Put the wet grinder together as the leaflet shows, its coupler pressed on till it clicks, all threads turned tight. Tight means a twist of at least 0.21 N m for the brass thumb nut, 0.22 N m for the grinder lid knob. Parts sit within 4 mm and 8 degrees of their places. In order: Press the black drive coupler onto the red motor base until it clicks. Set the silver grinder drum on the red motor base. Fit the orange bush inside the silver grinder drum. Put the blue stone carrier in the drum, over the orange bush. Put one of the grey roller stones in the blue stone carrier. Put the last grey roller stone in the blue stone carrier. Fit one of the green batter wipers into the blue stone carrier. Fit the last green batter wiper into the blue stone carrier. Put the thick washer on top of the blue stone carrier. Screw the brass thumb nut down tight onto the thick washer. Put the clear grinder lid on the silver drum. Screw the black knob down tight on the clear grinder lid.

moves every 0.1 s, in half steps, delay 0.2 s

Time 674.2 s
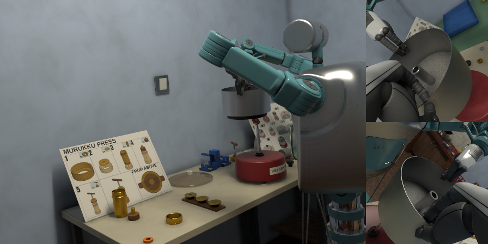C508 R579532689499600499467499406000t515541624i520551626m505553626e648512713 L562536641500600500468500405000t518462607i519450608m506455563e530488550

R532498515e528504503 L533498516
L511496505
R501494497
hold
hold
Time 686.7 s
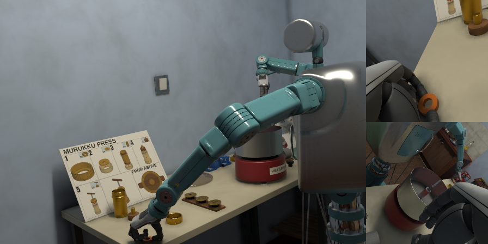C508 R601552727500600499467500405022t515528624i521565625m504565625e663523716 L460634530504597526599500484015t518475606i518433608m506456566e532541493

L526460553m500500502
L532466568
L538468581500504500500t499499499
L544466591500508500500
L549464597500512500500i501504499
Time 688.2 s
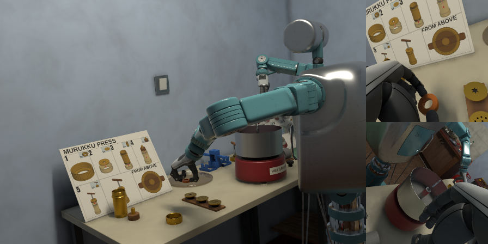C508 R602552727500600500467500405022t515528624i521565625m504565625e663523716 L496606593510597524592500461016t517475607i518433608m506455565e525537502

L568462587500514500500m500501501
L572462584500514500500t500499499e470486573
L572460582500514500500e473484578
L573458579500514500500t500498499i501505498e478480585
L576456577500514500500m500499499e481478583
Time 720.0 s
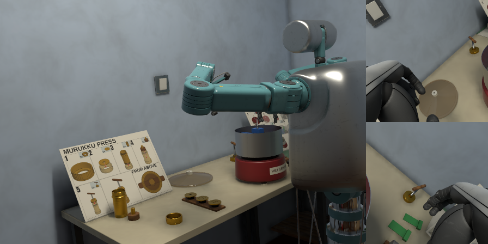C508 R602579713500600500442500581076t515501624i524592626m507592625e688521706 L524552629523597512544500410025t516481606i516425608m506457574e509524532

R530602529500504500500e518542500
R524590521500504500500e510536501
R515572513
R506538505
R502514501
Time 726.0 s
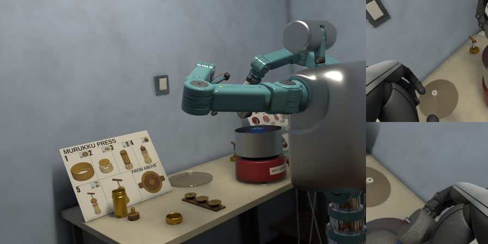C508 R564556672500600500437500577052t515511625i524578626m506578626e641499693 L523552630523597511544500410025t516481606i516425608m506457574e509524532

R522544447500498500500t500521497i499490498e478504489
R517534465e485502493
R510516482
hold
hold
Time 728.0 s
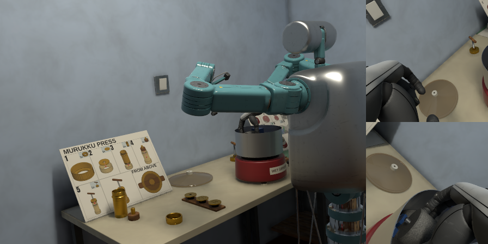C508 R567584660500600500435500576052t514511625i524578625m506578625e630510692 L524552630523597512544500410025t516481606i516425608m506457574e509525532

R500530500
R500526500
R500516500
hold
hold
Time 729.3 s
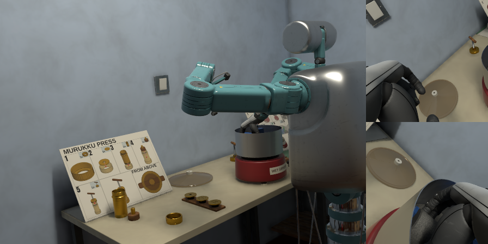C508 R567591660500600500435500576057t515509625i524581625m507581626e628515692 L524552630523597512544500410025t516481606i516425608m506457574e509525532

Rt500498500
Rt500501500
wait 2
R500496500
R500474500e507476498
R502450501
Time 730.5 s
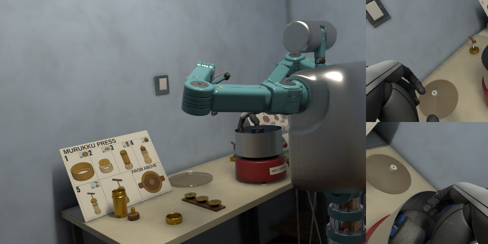C508 R568577661500600500435500576066t515506625i524587625m507588626e633506693 L524552630523597512544500410025t516481606i516425608m506457574e509524532

R505488504
hold
hold
hold
Ri499501500m500499499
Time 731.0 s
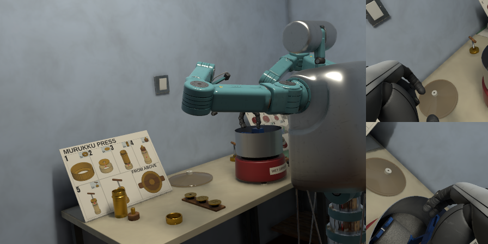C508 R569571662500600500435500576066t515506625i524587625m507588626e636504693 L524552630523597512544500410025t516481606i516425608m506457574e509524532

Rt501496500i498506500m499487496
R500500500500498500500t501489500i495512500m498466480
Rt500484499i493515499m499460462
Rt500486498i493512498m501471459
Ri496506498m501488472
Rt500496499
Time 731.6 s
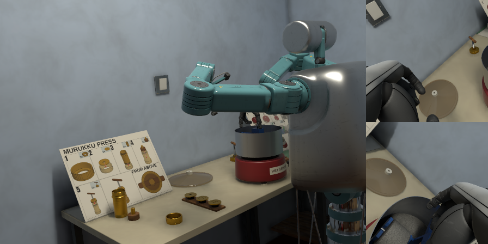C508 R569571662500600500434500575069t515491624i517604625m505546590e636504693 L524552630523597512544500410025t516481606i516425608m506457574e509524532

Rm500499494
Rm500500495
R499498504t500508502i499497501
R491480519t500512502i499492501e511486499
R484458537t500512501i500489500
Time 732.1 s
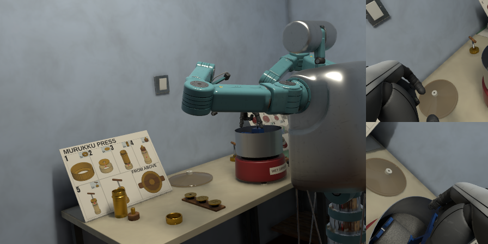C508 R569571663500600500434500575069t515489623i515601625m506544575e636504694 L524552630523597512544500410025t516481606i516425608m506457574e509524532

R478442553t500512500i500491500
R479440564t500510499i500492499
R491452577500498500500t500511500i500490500
R507472586t500511500i500490500
R526500595500498500500t500505500i500497500
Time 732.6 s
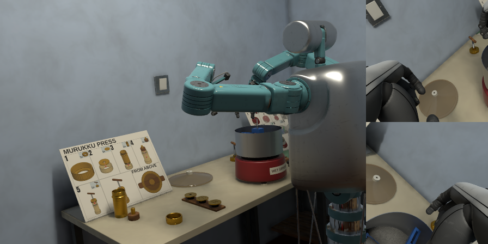C508 R565559677500600500434500575042t515507624i515586625m506544574e644500696 L523552629523597512544500410025t516481606i516425608m506457574e509524532

R541520596500498500500t501517498i501486498m500500498e572524533
R550534594t500501500i500497500m501500500e577526530
R554542590500498500500t500505500i500493500
R555550586500498500500t500495501i500504501m500500501
R553552586500498500500
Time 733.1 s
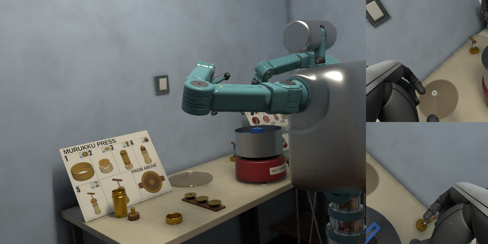C508 R576564701500600500432500574026t515518624i515575625m507544574e663507704 L524552629523597512544500410025t516481606i516425608m506457574e509524532

R548554585500498500500i500503500
R546558585500498500500t500499500e553538509
R541562584e543536506
R536566584502498501500e533536505
R531570583e520536504 Le500496500
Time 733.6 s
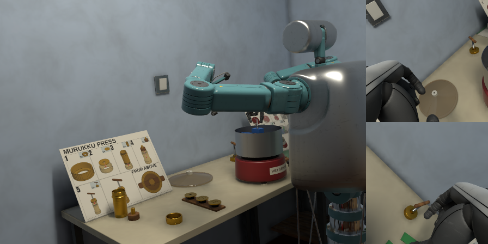C508 R588578723500600499431501572030t515516625i515577626m506544574e678518707 L524552629523597512544500410025t516481606i516425608m506457574e509524532

R524572582500498500500
R520574581500498500500
R517578578500498500500
R512578577502498501500
R512576574502498501500
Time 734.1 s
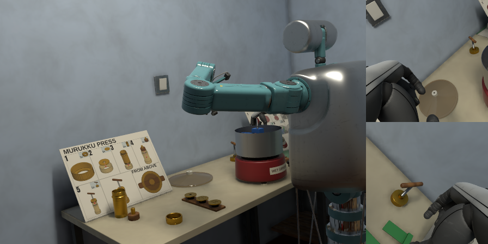C508 R594597744500600499429501571030t515516625i515578626m506544574e679528709 L524552629523597512544500410025t516481606i516425608m506457574e510524532

R510566559
R504554544e470524501
R502532523e482512500
hold
hold
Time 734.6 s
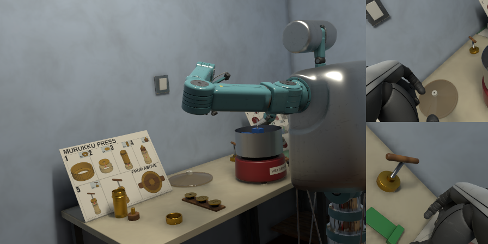C508 R596613758500600499429500570030t515516625i515578626m506544574e672536709 L524552630523597512544500410025t516481606i516425608m506457574e510524532

R500498500
hold
R496510499
R492530493
R489548488
R489552488
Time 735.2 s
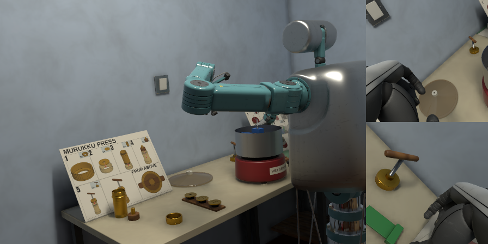C508 R596614758500600500429500570030t515516625i515578626m506544574e671537709 L524552629523597512544500410025t516481606i516425608m506457574e510524532

R491546492
R495538496
R498534499t500506500i500495500
R498534499
R500526500i500495500
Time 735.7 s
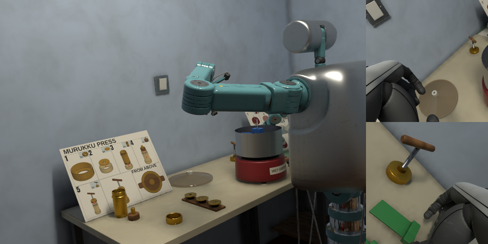C508 R594626755500600500429500570029t515516625i515577626m506544574e667544708 L524552630523597512544500410025t516481606i516425608m506457574e510524532

R500514500t500505500i500495500
Rt500505500i500495500
Rt500501500i500499500
Rm500500499
Rt500500499
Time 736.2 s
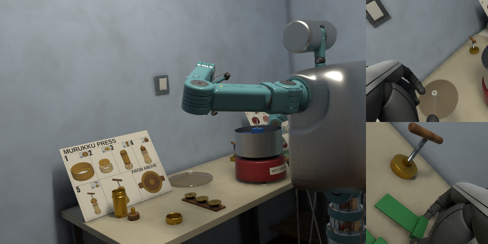C508 R594630756500600500429500570021t515522625i515572626m506544574e666546708 L524552629523597512544500410025t516481606i516425608m506457574e510524532

hold
R500498500m500500499
R500474500
R500448500e513464506
R501430498t500502500i500498499
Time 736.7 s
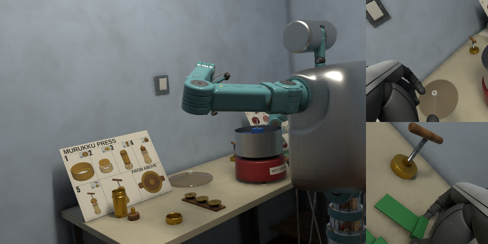C508 R594628755500600500429500570022t515521624i515572626m506544573e667545708 L524552630523597512544500410025t516481606i516425608m506457574e510524532

R502428491
R508432470
R513438445501496498500i500499500
R519438424501488498500
R522434411500482500500e565462493
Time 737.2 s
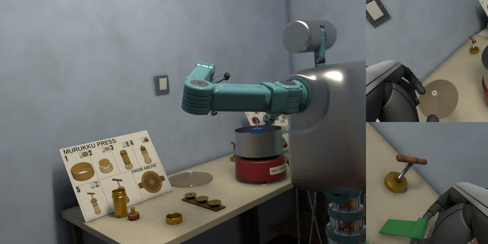C508 R595611750500600501428500570022t515521624i515572625m506544573e676534709 L524552630523597512544500410025t516481606i516425608m506457574e510524532

R522434405497478500500i500498500e559464490
R520438401498476499500
R514442398498476499500
R509444399498478499500
R504448410498484499500
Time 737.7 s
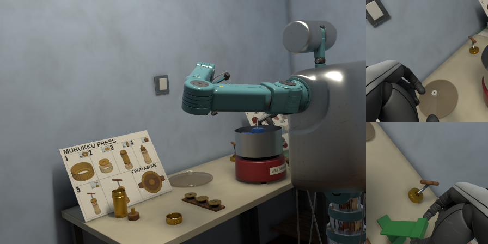C508 R600595725500600501417499555021t515521624i515572625m506544572e691527706 L524552630523597512544500410025t516481606i516425608m506457574e510524532

R501450426498490499500
R498448453
R494444473e498472499
R490442481e493468496
R484444476
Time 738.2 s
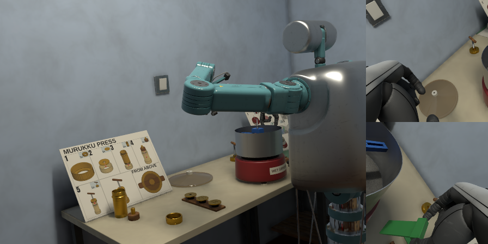C508 R600581709500600501413500549021t515521624i515572625m506544572e694522705 L524552630523597512544500410025t516481606i516425608m506457574e510524532

R482452469
R478458462
R477468459
R476476458
R479484463
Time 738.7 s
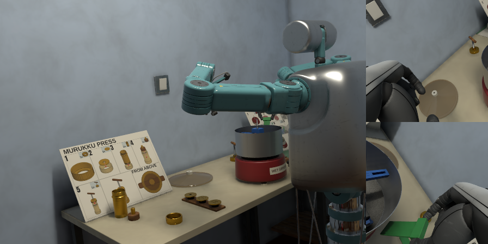C508 R596569701500600500413500549021t515521624i515572625m506544572e688515705 L524552629523597512544500410025t516481606i516425608m506457574e510524532

R482490469
R484494470e476484500
R485498471e477482499
R490500481
hold
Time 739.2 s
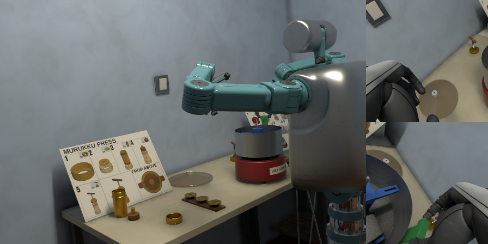C508 R591566692500600500413500549021t515521624i515572625m506544572e681511705 L524552630523597512544500410025t516481606i516425608m506457574e510524532

hold
hold
R502470504t500505499i500495499m500500499
R502442507t501507499i501493499m500500497
R502428504
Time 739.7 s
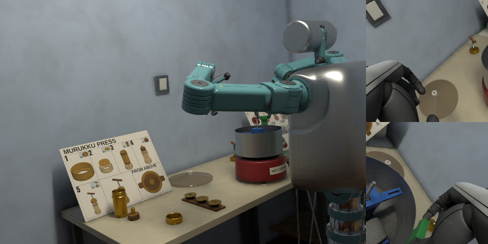C508 R591564691500600500413500548021t515522624i515572625m506544572e681510705 L524552630523597512544500410025t516481606i516425608m506457574e510524532

R494432500500502500500m500500497
R475438489500512500500t500506499m500500497
R453448478500522500500m500500497e436448482
R431466469500528500500m500500497e411448478
R420488467500530500500e395456472
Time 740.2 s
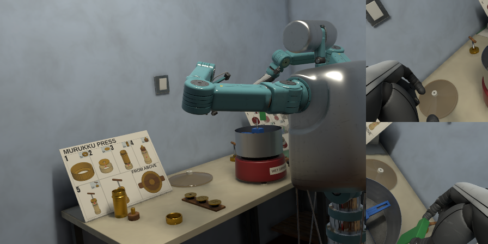C508 R586548690500600500417500555020t515522624i516571625m506544567e676501702 L524552630523597511544500410025t516481606i516425608m506457574e510524532

R419520472500532500500m500501498
R428548477502532501500
R448562481502522501500
R468556488502512501500
R487536497
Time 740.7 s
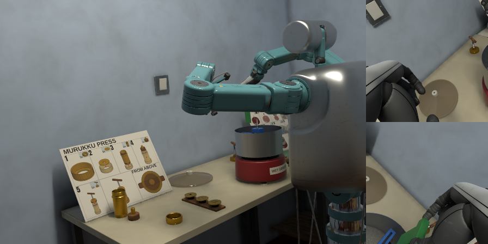C508 R567554683500600500434500575021t515522624i516571625m506545565e650496696 L523552629523597511544500410025t516481606i516425608m506457574e510524532

hold
hold
hold
hold
R502510501502500501500
R503522500504500501500
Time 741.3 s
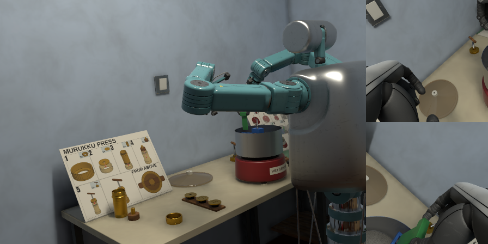C508 R566558682500600501435500576021t515522624i516571625m506545565e647498696 L524552630523597512544500410025t516481606i516425608m506457574e510524532

R503526500504500501500
R500520500
R500510500
R500504500
hold
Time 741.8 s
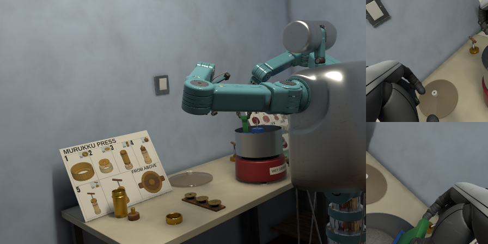C508 R566563683499600503435497576021t515522624i516571625m506545565e646500696 L524552630523597512544500410025t516481606i516425608m506457574e510524532

hold
hold
R500520500e496502499
R500540500
R500546500
R500540500
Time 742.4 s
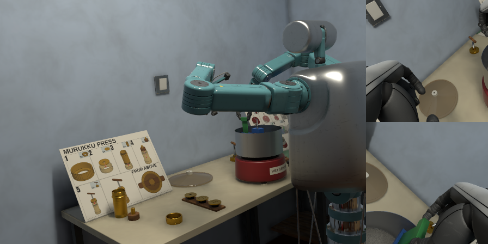C508 R566567683499600503435497576021t515522624i516571625m506545565e645501697 L524552629523597512544500410025t516481606i516425608m506457574e510524532

R501534498
R501526498
R500514500
hold
R500500500
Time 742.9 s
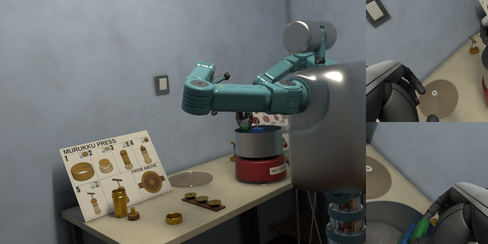C508 R566575683499600503435497576021t515522624i516571625m506545565e644505698 L524552630523597512544500410025t516481606i516425608m506457574e509524532

Rt502506499i500494499
hold
Rt501503500i500497500
Rt499500500i501500500
Rt499499500i501501500
Rt499499500i500502500
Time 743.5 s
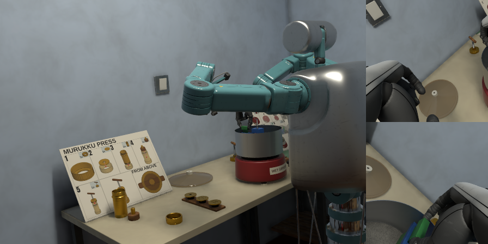C508 R566575682499600503435497576021t517522624i515571626m506545565e643505698 L524552630523597512544500410025t516481606i516425608m506457574e509524532

Rt500498500i500503500
Rt500497500i500504500
Rt500497500i500505500
Ri500506500
Ri500506500
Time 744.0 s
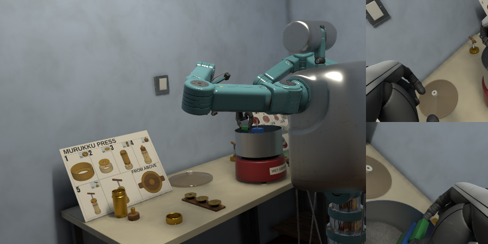C508 R566575682499600503435497576025t516519625i516572625m506545565e644505698 L524552629523597512544500410025t516481606i516425608m506457574e509524532

Ri500507501
hold
Ri500507501
hold
Ri500508500
R500488506t500499500i499510500m500499503
R502466510m500499505
R512460526m500499507e530478502
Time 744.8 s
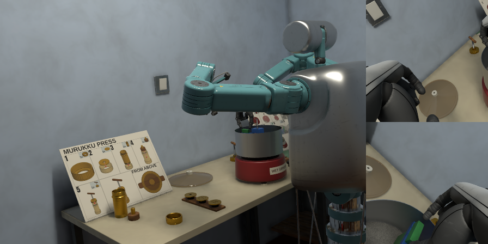C508 R566574682499600503435497576027t516517625i516574625m506545565e644505698 L524552629523597512544500410025t516481606i516425608m506457574e510524532

R526472546500502500500i500497500m500500506
R542488571i500495500m500500504
R551502587498502499500i500495500
R558512595498502499500m500500501e584522525
R560524592m500500501e582526521
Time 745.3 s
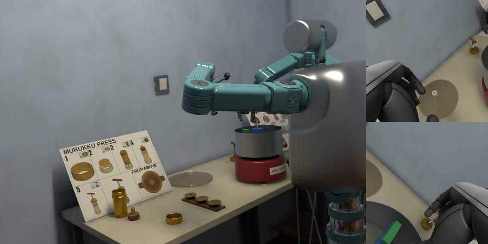C508 R573568694499600503436497577030t515516625i515580625m506544573e658504702 L524552629523597512544500410025t516481606i516425608m506457574e510524532

R557538587499502502500e572534518
R555556580497504500500e563540515
R552570574e550544512
R547578570e542544510
R543582567500502500500
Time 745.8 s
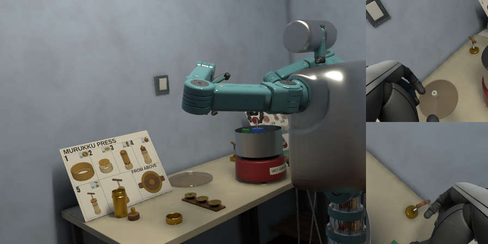C508 R588577716499600501437499578030t515516625i515578625m506544574e675513706 L524552629523597512544500410025t516481606i516425608m506457574e510524532

R540586564500504500500
R537590561
R532590557498502499500
R525584548e505552504
R515572534500502500500
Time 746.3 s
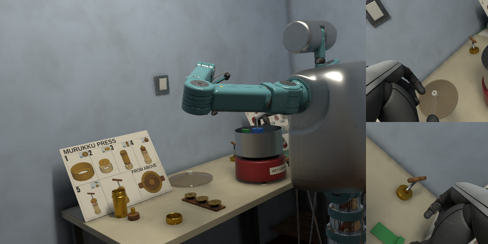C508 R598600733500600500439500579030t515516625i515578625m506544574e681525708 L524552630523597512544500410025t516481606i516425608m506457574e509524532

R510550519
R503522508
hold
R498498499
hold
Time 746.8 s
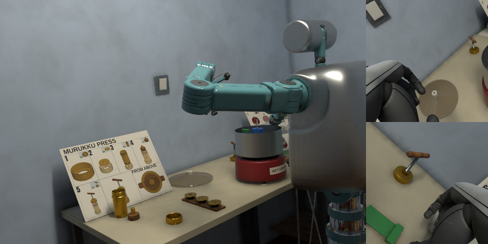C508 R601613740501600500440501580030t515516625i515578625m506544574e681532709 L524552630523597512544500410025t516481606i516425608m506457574e510524532

R498504499
R494522495
R488540492
R487550491
R490550494502502501500
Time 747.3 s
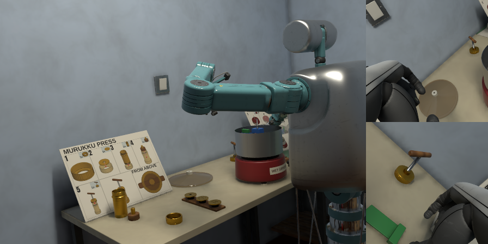C508 R600617739500600500440500580030t515516625i515578625m506544574e679534709 L524552629523597512544500410025t516481606i516425608m506457574e510524532

R494544495
R497536497t500503500i500497500e484516500
R498532499t500505500i500495500
R498530499i500495500
R501522498t500505500i500495500
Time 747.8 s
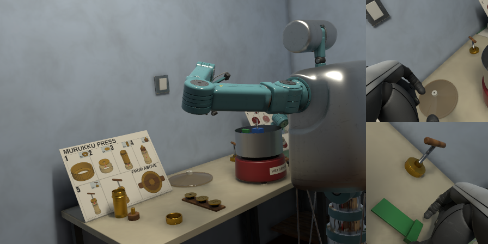C508 R598628738500600500440500580026t516518625i515576625m506544574e674540709 L524552630523597512544500410025t516481606i516425608m506457574e510524532

R500508500t500504500i500495500
Rt500505500i500495500
Rt500501500i500498500
Rm500500499
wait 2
R501476498
R501448498
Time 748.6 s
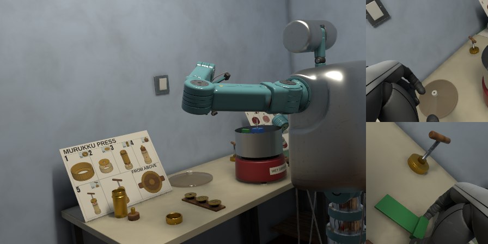C508 R598630738500600500440499580022t515521625i515572626m506544573e674542709 L524552629523597512544500410025t516481606i516425608m506457574e510524532

R499430502m500500499
R498430499500498500500
R490436494500490500500e510460501
R482444487498480499500
R476452485498470499500
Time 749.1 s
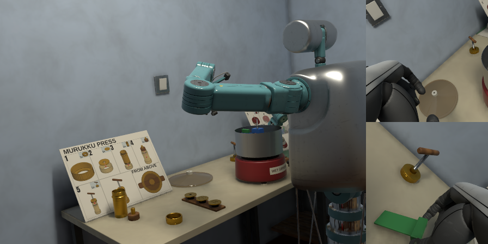C508 R598616737500600501439499579022t515521625i515572626m506544572e678533709 L524552630523597512544500410025t516481606i516425608m506457574e510524532

R475456483500464500500
R473460482500460500500
R470462479499460502500
R467464477499460502500
R467468477500460500500e483476498
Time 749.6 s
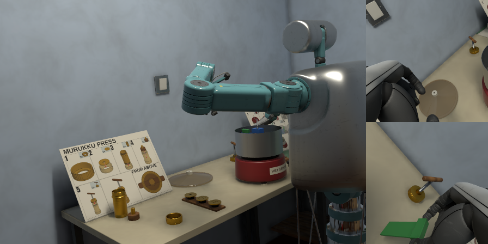C508 R592604733500600500419500558022t515521625i515572626m506544572e678526709 L524552630523597512544500410025t516481606i516425608m506457574e510524532

R466470475500460500500
R464472474500460500500
R464472471500460500500
R464476471500460500500
R464476471500460500500
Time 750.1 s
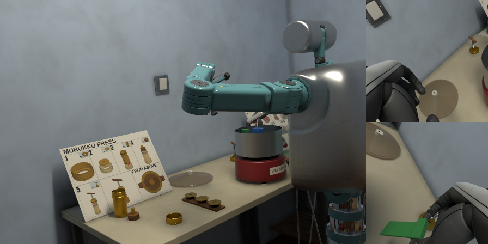C508 R583596727500600500404500527022t515521625i515572626m506544572e672523708 L524552630523597512544500410025t516481606i516425608m506457574e510524532

R464476471500460500500
R464476471500460500500
R466476473500462500500
R471472472500472500500
R475464473500484500500e477484496
